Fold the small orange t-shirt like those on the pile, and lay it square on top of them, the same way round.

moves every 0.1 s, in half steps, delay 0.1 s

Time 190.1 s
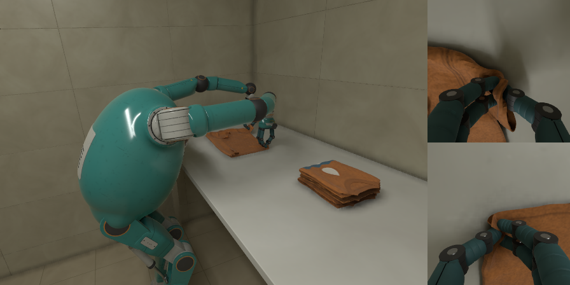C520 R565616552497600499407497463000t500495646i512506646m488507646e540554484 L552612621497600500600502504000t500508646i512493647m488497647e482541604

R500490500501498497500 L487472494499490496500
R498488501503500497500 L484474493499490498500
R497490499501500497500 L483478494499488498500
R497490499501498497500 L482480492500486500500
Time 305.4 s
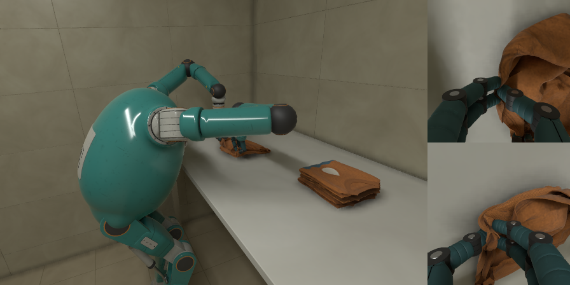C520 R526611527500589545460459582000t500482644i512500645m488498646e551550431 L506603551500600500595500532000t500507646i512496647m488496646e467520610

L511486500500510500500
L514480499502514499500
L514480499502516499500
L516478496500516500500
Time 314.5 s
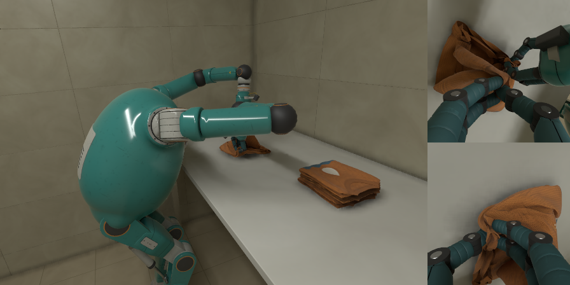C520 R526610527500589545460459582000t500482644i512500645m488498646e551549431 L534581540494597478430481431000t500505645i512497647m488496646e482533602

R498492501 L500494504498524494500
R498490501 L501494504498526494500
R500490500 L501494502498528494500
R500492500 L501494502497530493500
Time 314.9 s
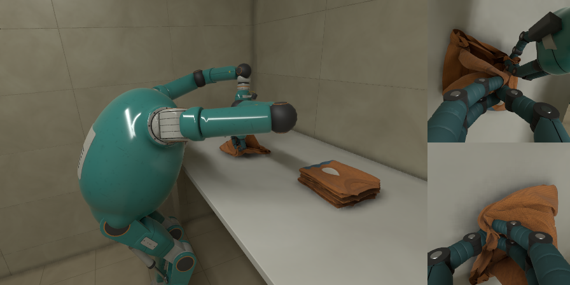C520 R526608527500589545460458582000t500482644i512500645m488498646e551549431 L534580540495597478417483446000t500505645i512497647m488496646e482534602

R501492502 L500494504497530493500
R499492503 L500494504497530493500
R498490501 L501496502497530493500
R498490501 L501496502497530493500
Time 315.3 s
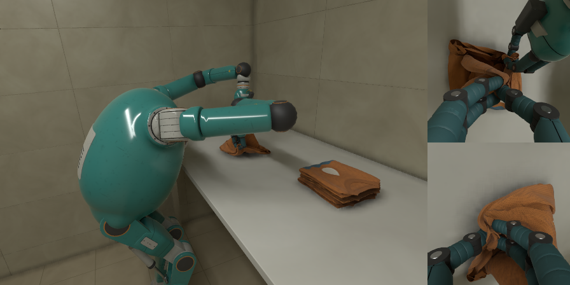C520 R526607528500589545460459582000t500482644i512500645m488498646e551548431 L534579541495597477407487467000t500505645i512497647m488496646e481535603

R500492500 L499494503500530494500
R501492502 L500494504500530494500
R501490502 L501496502497530493500e500498500
R499490503 L501496502497530493500
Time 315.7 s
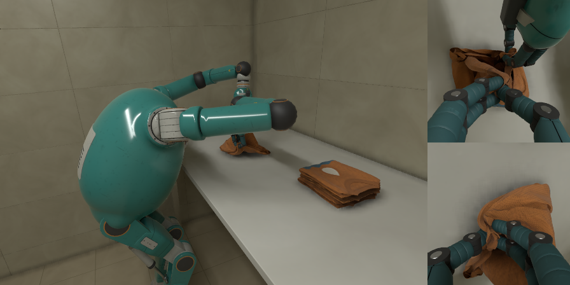C520 R526605528500589545460459582000t500482644i512500645m488498646e551547431 L534578542495597477401492489000t500505645i512498646m488496646e482536603

R498492501 L499496503497528493500
R498492501 L499496503497526493500
R500492500 L501496502498526494500
R501494502 L501496502500524494500
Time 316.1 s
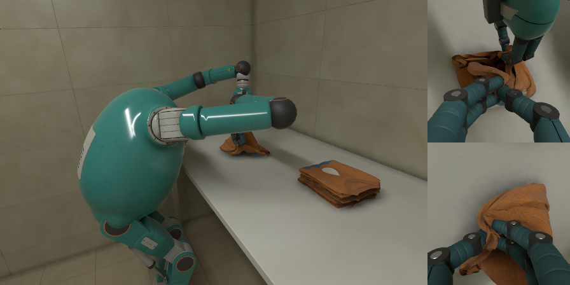C520 R526603528500589545460459582000t500482644i512500645m488498646e550545431 L534577542496597476401498510000t500505645i512498646m488495646e481537604

R501494502 L500498500500522494500
R498494501 L500498500498520494500
R498494501 L500498500499518496500
R500496500 L501498502499516498500
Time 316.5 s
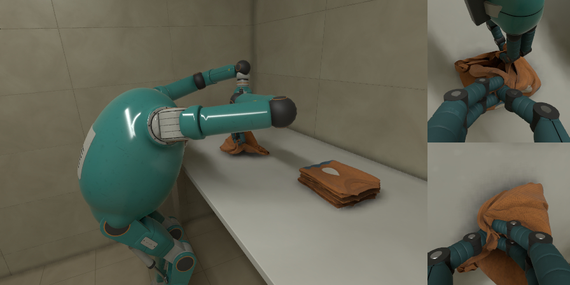C520 R526601528500589545460459582000t500482644i512500645m488498646e550545432 L534576542496597476403503526000t500505645i512498646m488495646e481537604

L500500500499510498500
hold
hold
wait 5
L495498504503500503500
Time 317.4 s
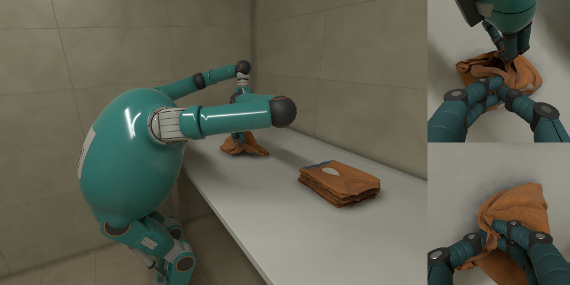C520 R526601528500589545460459582000t500482644i512500645m488498646e550544432 L534576542496597476405504531000t500505645i512498646m488495646e481538604

L492498507507500508500
L488498509511502513500
L487498510512502515500
L485498510514502514500
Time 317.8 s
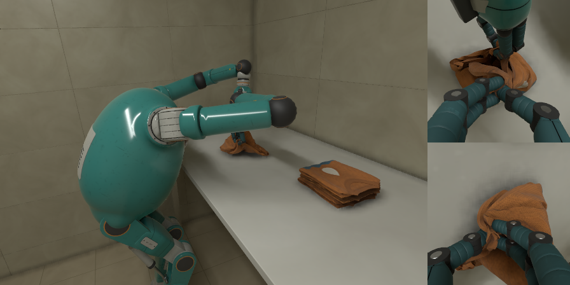C520 R526601528500589545460459582000t500482644i512500645m488498646e550544432 L532576544490598481405497532000t500505645i512498646m488495646e483537602

L484500513515502516500
L484500515515502518500e511486485
Re500498500 L484500515515502518500e508476482
R500500500 L484502513515500518500e505468481
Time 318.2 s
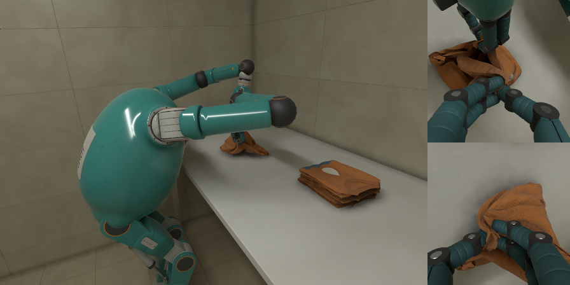C520 R526601528500589545460459582000t500482644i512500645m488498646e550544432 L529576547478597491407482532000t500505645i512498647m488495646e485534599

L484506513515500518500e505472481
L486508514515500516500e502476484
R500500500 L486510514514498514500e502476484
L489506511511498511500e501478487
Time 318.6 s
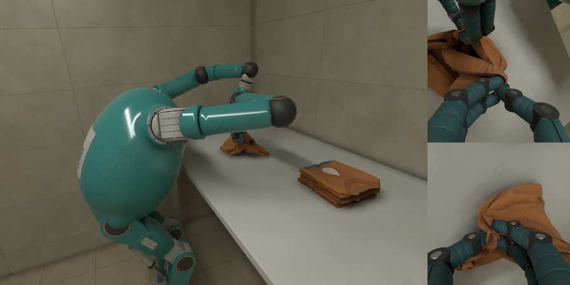C520 R526601528500589545460459582000t500482644i512500645m488498646e550544432 L525577550466594502410467529000t500505645i512498647m488495646e486529595

L490506508508500510500e505492490
L494504507505500507500e502496495
L499502503
hold
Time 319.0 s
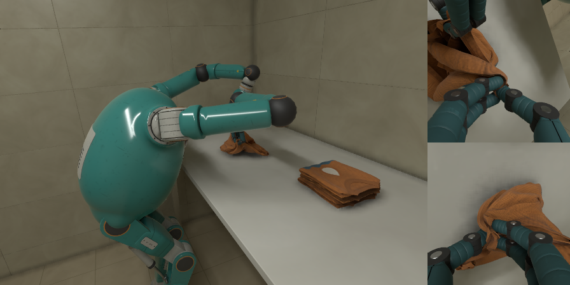C520 R526601529500589545460459582000t500482643i512500645m488498646e550544432 L523579552459591508413459526000t500505645i512498647m488495646e486526593

hold
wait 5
R502504499 L499506503502498499500
R501508497 L500512504503498497500
R501510497 L500516504503496497500
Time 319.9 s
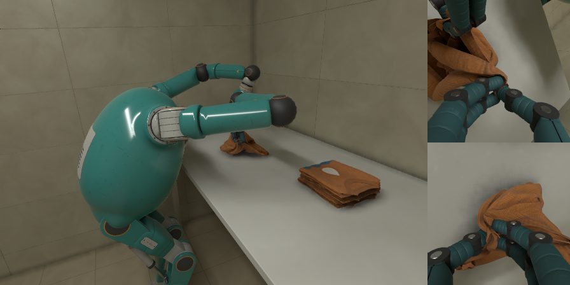C520 R526601529500589545460459582000t500482643i512500645m488498646e550544432 L523579552460591508412459526000t500505645i512498647m488495646e486526593

R499512498 L500518504503494497500
R501514497 L498520507505494496500
R501514497 L500522506505494496500
R501514497 L502524506505494496500
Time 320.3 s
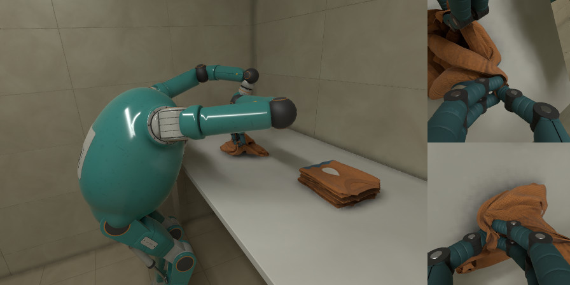C520 R526604528500589545460459582000t500482643i512500645m488498646e550546431 L523583554462592509410461521000t500505645i512497647m488495646e486527594

R501516497 L501524504507494495500
R501516497 L501526504507494495500
R501514497 L501526504505492496500
R501514497 L503524503503492497500
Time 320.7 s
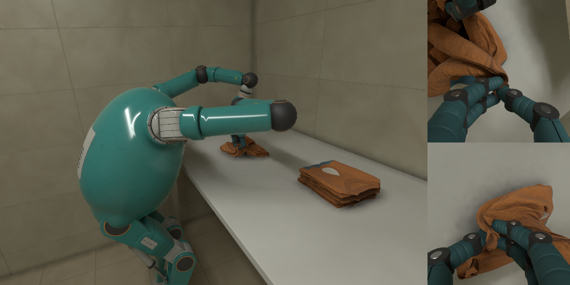C520 R526607527500589545460458582000t500482643i512500645m488498646e550547431 L523588555465593511408463515000t500505645i512497647m488496646e486529595

R501514497 L504524505504494494500
R501514497 L504524505504494494500
R501512497 L503520503503494497500
R503510497 L503516503503496497500
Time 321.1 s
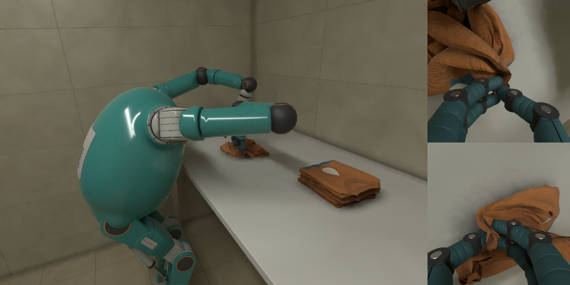C520 R526610527500589545460459582000t500482643i512500645m488498646e550549430 L524594555467594512406466509000t500505645i512497647m488496646e486531596

R501508497 L503514501503496497500e503500497
L503508501e499494498
R500502500
hold
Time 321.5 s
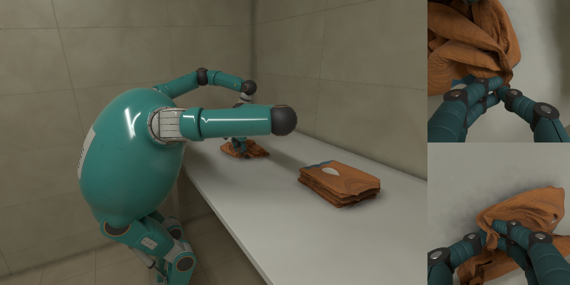C520 R527612526500589545460458582000t500482643i512500645m488498646e550550430 L524597556468594513406468506000t500505645i512497647m488496646e486531596

hold
hold
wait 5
L506494493499498498500
L515488488497498497500
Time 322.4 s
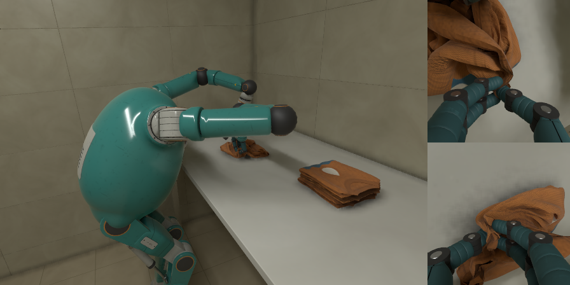C520 R527612527500589545460458582000t500482643i512500645m488498646e550550430 L525597556469594513406468506000t500505645i512497647m488496646e486531596

L519486484497498497500
L521484483497496497500
L521484483496496495500
L523484482496496495500
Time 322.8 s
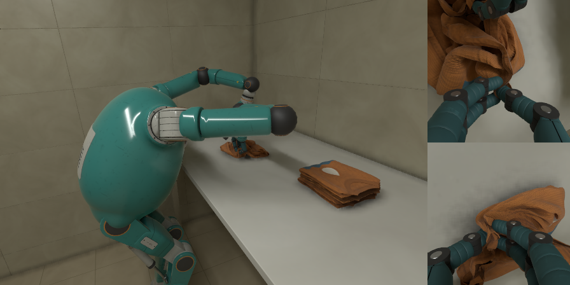C520 R527612527500589545460459582000t500482643i512500645m488498646e550550430 L529593552471595509405470505000t500505645i512497647m488496646e488530594

L524484484493496494500
L523486482493498494500
L522488485493498494500
L520490486496496495500
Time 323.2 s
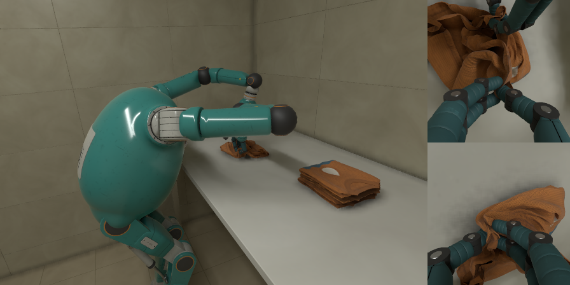C520 R527612527500589545460459582000t500482644i512500645m488498646e550550430 L534590548474597504403474504000t500505645i512497647m488496646e489530591

L521494488496492495500
L519500488498490494500
L517502489500488496500
L517502489500486496500
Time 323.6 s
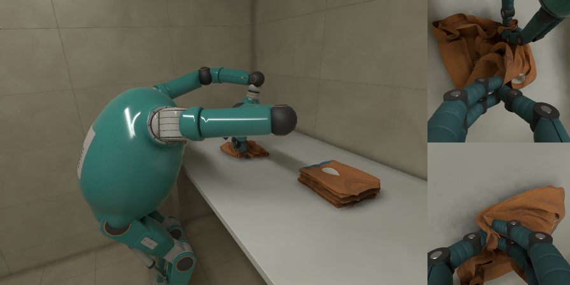C520 R527612527500589545460459582000t500482644i512500645m488498646e550550430 L538589545478597501403478498000t500505645i512497647m488496646e490530589

L520502490500486496500
L520504490500486496500
L518504491501484497500
L519504493501484497500
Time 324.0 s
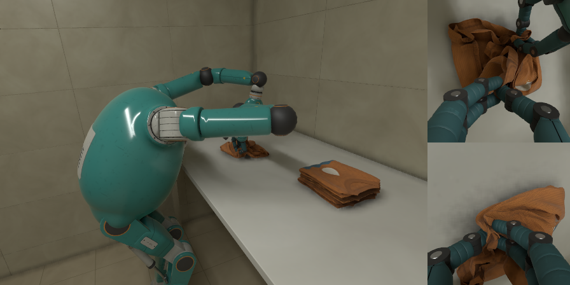C520 R527612527500589545460459582000t500482644i512500645m488498646e550550430 L542590543480598499403480488000t500505645i512497647m488496646e492530587

L519506493502484495500
L516506492502484495500
L516506492500484496500
L517506493500484496500
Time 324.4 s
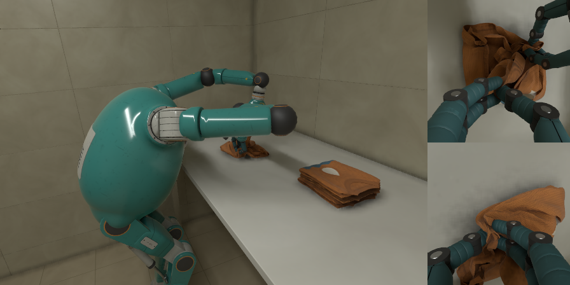C520 R527612527500589545460459582000t500482644i512500645m488498646e550550430 L546591541483599498404483476000t500505645i512497647m488496646e493531584

L515508494500484496500
L515508494500484496500
L513508495502484495500
L510506494502482495500e500492494
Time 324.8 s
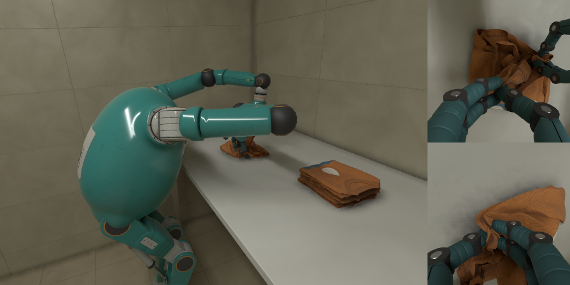C520 R527612527500589545460459582000t500482644i512500645m488498646e550550430 L550593540487599496408486464000t500505645i512497647m488496646e494532583

L510506494500482496500
L509506496500482496500
L509504496500482496500
L509506494501484497500
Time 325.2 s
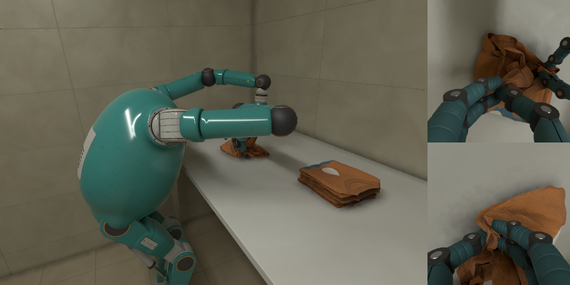C520 R527612527500589545460459582000t500482644i512500645m488498646e551551430 L552594539490599496413490452000t500505645i512496647m488497646e495531582

L509506494502484499500
L509506494502482499500
L507506497501482497500
L507506497501482497500
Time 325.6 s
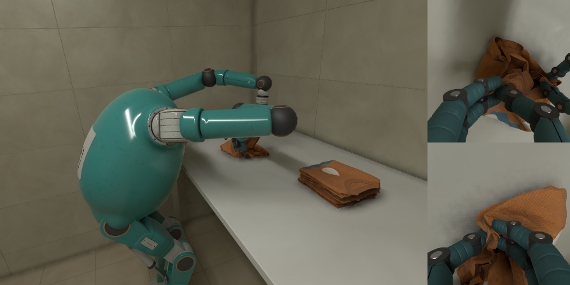C520 R527612526500589545460459582000t500482644i512500645m488498646e551551430 L554596537492600496420491441000t500505645i512496647m488497646e495532580

L507506497502482499500
L507506495502482499500
L507506495501482497500
L507506495501484497500
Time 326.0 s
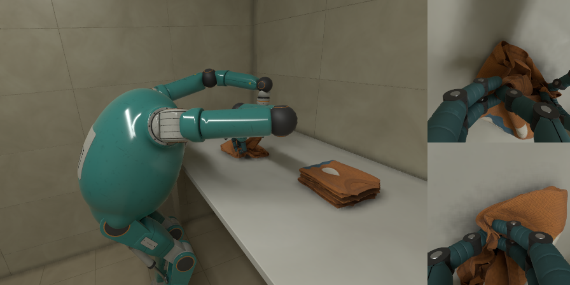C520 R527612526500589545460459582000t500482644i512500645m488498646e551551430 L555597537493600496429492430000t500505645i512496647m488497646e496532579

L505506496502484499500
L505506496502482499500
L507506497501484497500
L506506498501484497500
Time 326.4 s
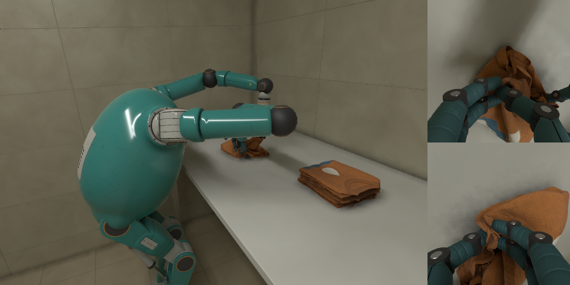C520 R527612527500589545460459582000t500482644i512500645m488498646e551551430 L557598536495600496438494422000t500505645i512496647m488497646e497532578

L506506498502484499500
L506506498502484499500
L504504499501484497500
L503504497501484497500
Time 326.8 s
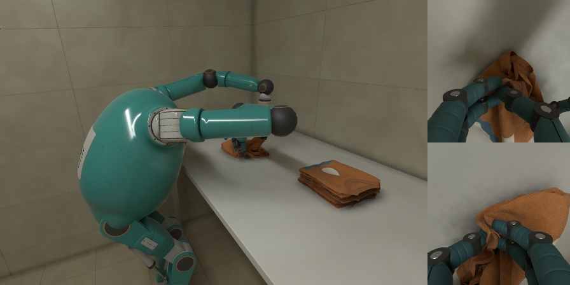C520 R527612526500589545460459582000t500482644i512500645m488498646e551551430 L558600535496600497448495415000t500505645i512496647m488497646e497533577

L503504497502486499500
L504506499502486499500
L504506499501486497500
L502506499501486497500
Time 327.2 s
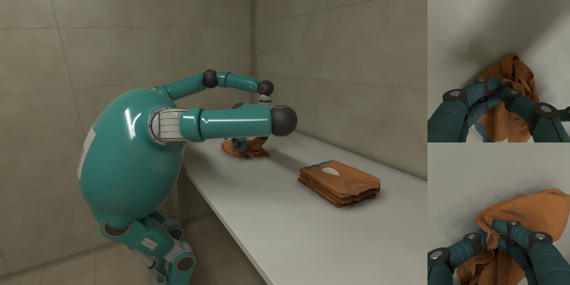C520 R527612526500589545460459582000t500482644i512500645m488498646e551551430 L559601535498600498457497410000t500505645i512496647m488497646e497533576

L502504499502486499500
L502504499502488499500
L501506497502488499500
L502504499502488499500
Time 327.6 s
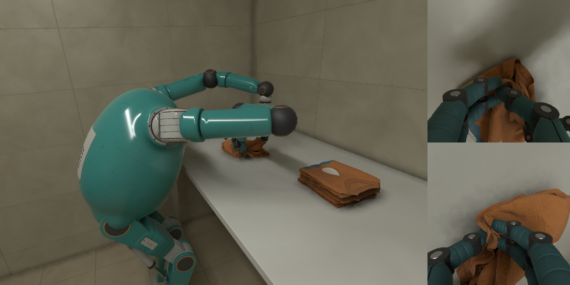C520 R527612527500589545460459582000t500482644i512500645m488498646e551551430 L559602535499600499466499406000t500505645i512496647m488498646e497533576

L502504499502488499500
L502504499499490498500
L500504500499490498500
L500504500502490499500
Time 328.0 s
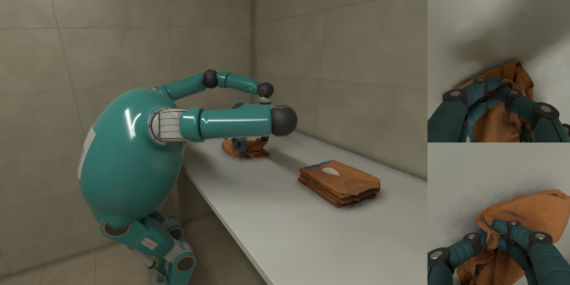C520 R527612526500589545460459582000t500482644i512500645m488498646e551551430 L559603534499600499474499403000t500505645i512496647m488498646e498533575

L500502500502492499500
L500502500500492500500
L500502500
hold
